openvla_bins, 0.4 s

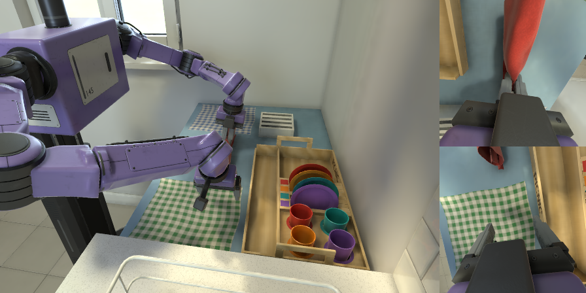R 1 124 752, 10 54 84, 98 8 -17, 85. L 25 -20 999, -13 82 55, -97 -21 8, 10. Base. Camera 1405, -2 -84 -54

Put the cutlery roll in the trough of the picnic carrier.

128 128 128 128 128 128 230 139 136 131 132 117 144 21 128 128 128
